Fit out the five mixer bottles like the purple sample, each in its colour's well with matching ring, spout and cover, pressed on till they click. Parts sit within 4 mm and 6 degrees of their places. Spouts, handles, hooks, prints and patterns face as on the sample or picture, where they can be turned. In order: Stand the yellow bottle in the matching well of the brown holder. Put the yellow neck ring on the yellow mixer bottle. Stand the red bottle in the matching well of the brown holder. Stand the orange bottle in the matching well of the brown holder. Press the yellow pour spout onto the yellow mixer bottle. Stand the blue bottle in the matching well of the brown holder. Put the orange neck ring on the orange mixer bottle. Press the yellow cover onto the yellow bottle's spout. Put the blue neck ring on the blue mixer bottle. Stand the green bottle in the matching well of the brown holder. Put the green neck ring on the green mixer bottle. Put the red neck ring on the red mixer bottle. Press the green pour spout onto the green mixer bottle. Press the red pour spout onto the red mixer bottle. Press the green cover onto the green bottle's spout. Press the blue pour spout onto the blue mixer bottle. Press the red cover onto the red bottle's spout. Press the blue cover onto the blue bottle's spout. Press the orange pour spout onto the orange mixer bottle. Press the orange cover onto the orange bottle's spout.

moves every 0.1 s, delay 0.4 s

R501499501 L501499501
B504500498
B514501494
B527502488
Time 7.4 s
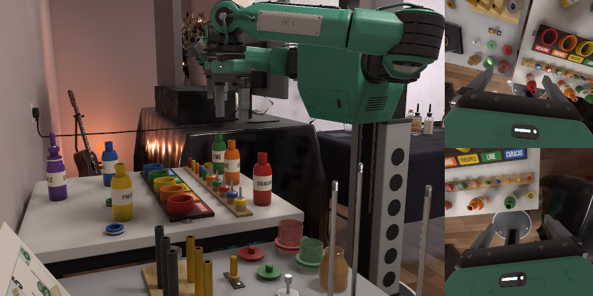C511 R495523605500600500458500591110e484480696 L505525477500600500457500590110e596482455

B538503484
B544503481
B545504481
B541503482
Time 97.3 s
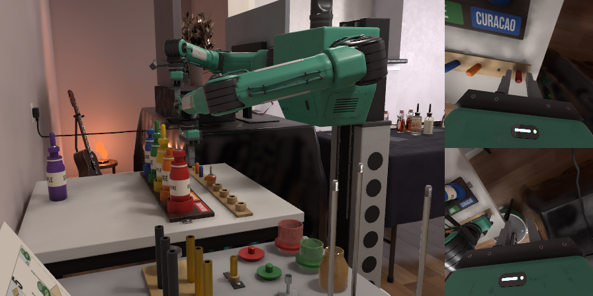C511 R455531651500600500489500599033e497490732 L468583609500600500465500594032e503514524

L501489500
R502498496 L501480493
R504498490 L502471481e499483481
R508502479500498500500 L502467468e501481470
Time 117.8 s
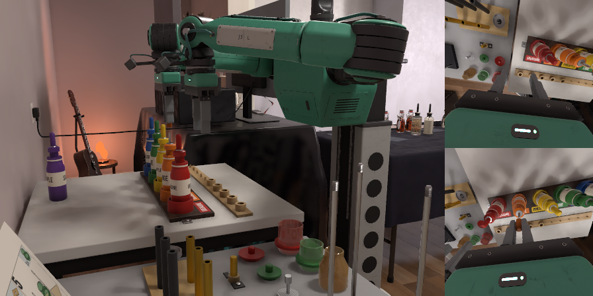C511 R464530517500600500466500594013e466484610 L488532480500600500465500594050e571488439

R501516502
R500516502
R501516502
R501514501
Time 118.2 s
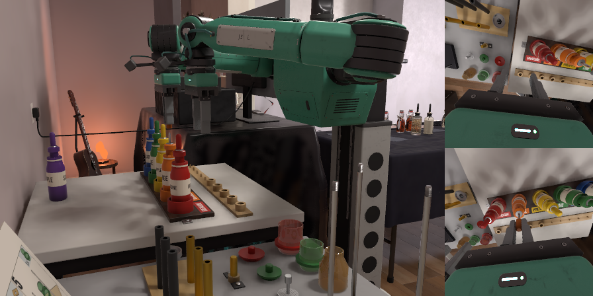C511 R464532517500600500466500594013e466485610 L488532480500600500465500594050e571488439

R501513501
R501512501
R500512502
R500515502
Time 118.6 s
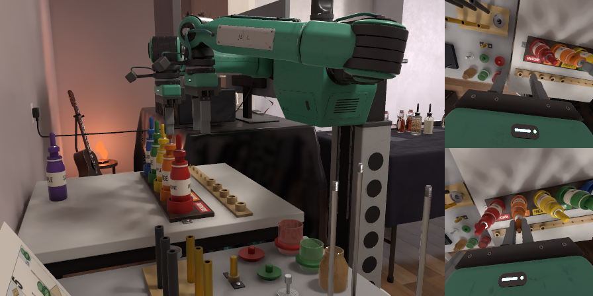C511 R464539518500600500466500594013e465489610 L488532480500600500465500594050e571488439

R500516502
R500515501
R500509501
R501501502
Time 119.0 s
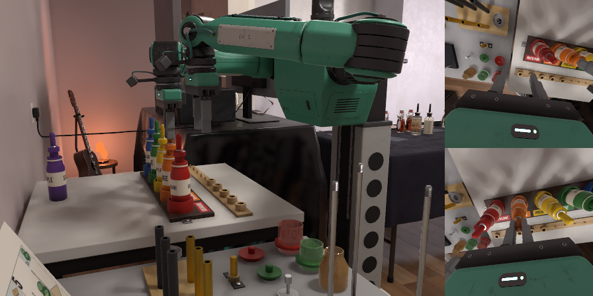C511 R464541518499600499466501594013e465490610 L489531480500600500465500594050e571488439

R501496502
R501493502
R501492502
hold
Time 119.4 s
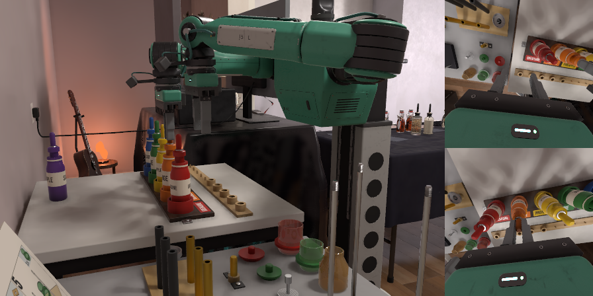C511 R464542517500600500466500594013e465491610 L488532480500600500465500594050e571488439

hold
hold
R501503501
R501506501
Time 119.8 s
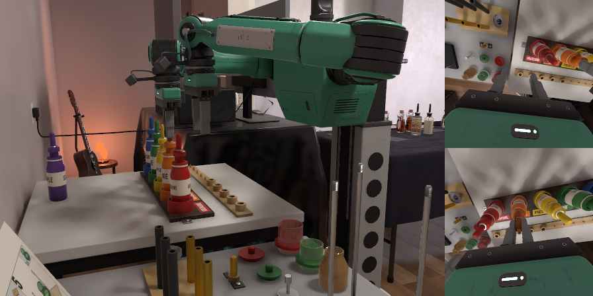C511 R464540518500600500466500594013e465490610 L488532480500600500465500594050e571488439

hold
hold
R501500502
hold
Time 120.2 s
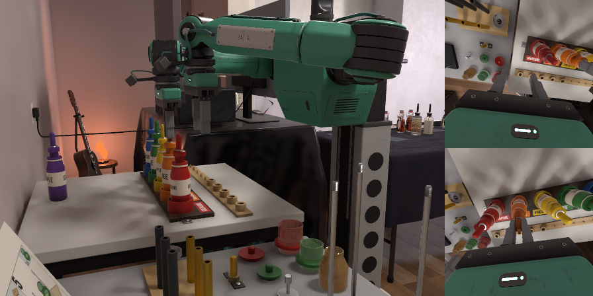C511 R464541517500600500466500594013e465490610 L488532480500600500465500594050e571488439

R500500501
R500500501500499500540
R501500501500499500540
R501500501500500500537
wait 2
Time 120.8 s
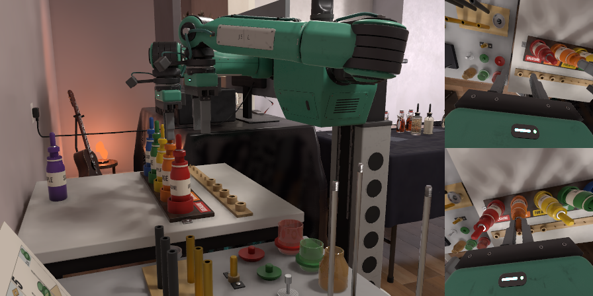C511 R464542517500600500466500594013e465490610 L488532480500600500465500594050e571488439

hold
R501497502
R502491503
R506482504
R516471506
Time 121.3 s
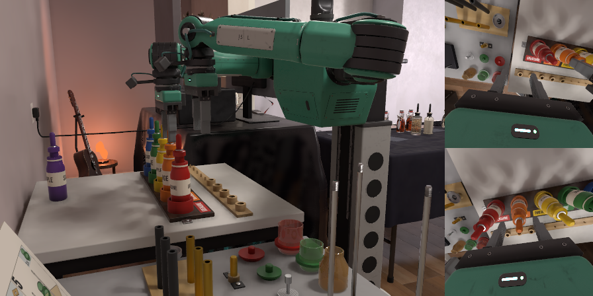C511 R464542517500600500465500594060e465491610 L488532480500600500465500594050e571488439

R525463510
R531460512
R531464512
R525474510
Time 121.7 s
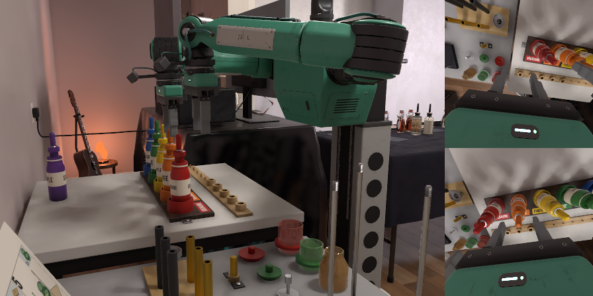C511 R466537518500600500465500594060e465489611 L488532480500600500465500594050e571488439

R516484507
R507493504
hold
R501500502
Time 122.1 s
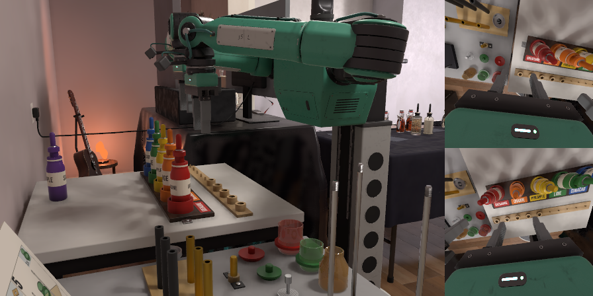C511 R478522522500600500465500594060e465481613 L488532480500600500465500594050e571488439

hold
hold
hold
hold
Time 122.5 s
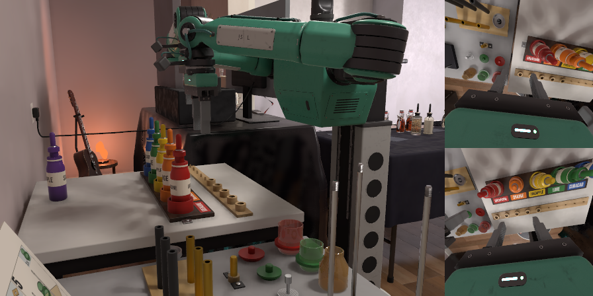C511 R480520524500600500465500594060e465479614 L488532480500600500465500594050e571488439

hold
hold
hold
hold
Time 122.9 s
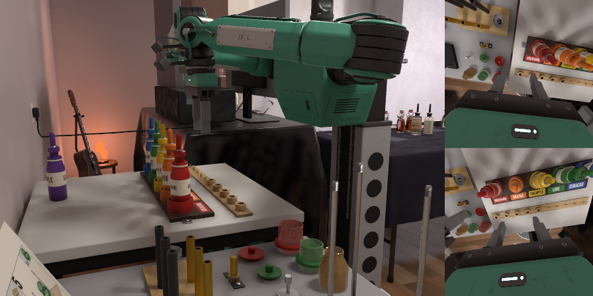C511 R480520524500600500465500594060e465479614 L488532480500600500465500594050e571488439

hold
hold
hold
hold
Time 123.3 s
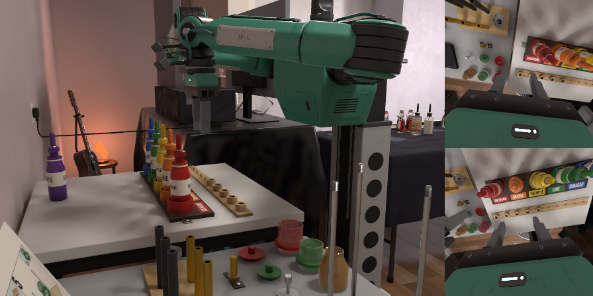C511 R480520524500600500465500594060e465479614 L488532480500600500465500594050e571488439

done
